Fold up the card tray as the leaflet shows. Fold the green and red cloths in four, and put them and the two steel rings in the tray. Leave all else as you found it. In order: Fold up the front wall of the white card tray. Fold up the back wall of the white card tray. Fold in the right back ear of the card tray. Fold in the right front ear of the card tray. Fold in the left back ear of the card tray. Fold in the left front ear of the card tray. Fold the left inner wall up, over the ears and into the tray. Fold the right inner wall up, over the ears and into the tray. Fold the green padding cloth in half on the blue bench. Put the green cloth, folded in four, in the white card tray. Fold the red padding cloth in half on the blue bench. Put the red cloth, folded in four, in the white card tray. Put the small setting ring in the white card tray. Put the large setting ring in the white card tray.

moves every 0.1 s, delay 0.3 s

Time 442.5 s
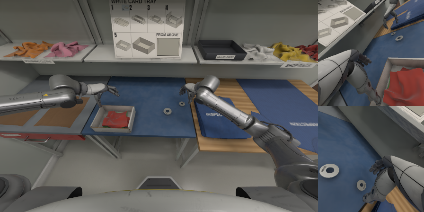C550 R546632380497600506459493591075t511506634i525596635m507597635r489596632e617604291 L423619363509599512431515430104t509510633i525389635m507387635r489387632e350545273 E500550

L516501499506488496500e503540496
L516502499506489497500
L516502498506489497500
L515503498507489498500
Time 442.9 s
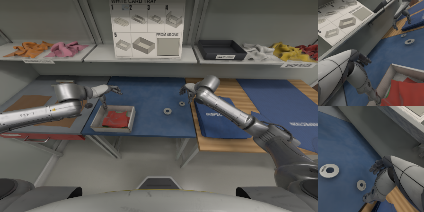C550 R546632381497600506459493591075t511506634i525596635m507597635r489596632e617604292 L430619364514597522447526419104t509510633i525389635m507387635r489387632e349558270 E500550

L515504498507488498500
L516505497507488498500
L516504497507489499500
L516504498507489499500
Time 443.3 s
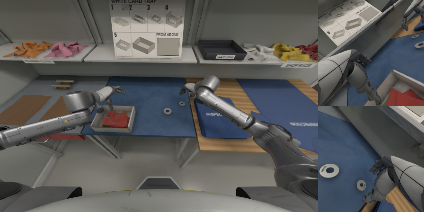C550 R546632381497600506459493591075t511506634i525596635m507597635r489596632e617604292 L437620364513593533462535415104t509510633i525389635m507387635r489387632e352575269 E500550

L516504498506489499500
L517504498506489499500
L517504498506489499500
L515507498506489498500
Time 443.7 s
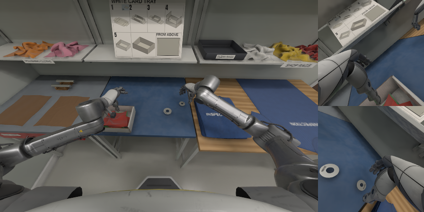C550 R546632381498600506459493591075t511506634i525597635m507597635r489596632e617604292 L443622363510589544478545413104t509510633i525389635m507387635r489387632e359594268 E500550

L513511498506490499500e527531499
L509520498504494500500e519522495
L504529499e512515490
L502534499e508512487
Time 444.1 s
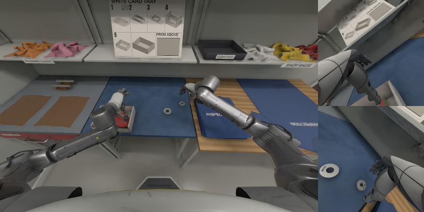C550 R546632381497600506459493591075t511506634i525596635m507597635r489596632e617604292 L449624363505585552493553415104t509510633i525389635m507387635r489387632e371611268 E500550

L501533499e507511488
L500525499e505508492
L500516499e503505495
L500510499e503503497
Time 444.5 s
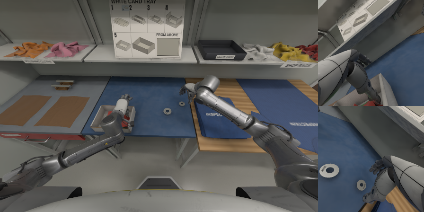C550 R546632381497600506459493591075t511506634i525596635m507597635r489596632e617604292 L451635363502584555496555416104t509510633i525389635m507387635r489387632e377619264 E500550

L500507499e502503498
L500504499e501501500
hold
hold
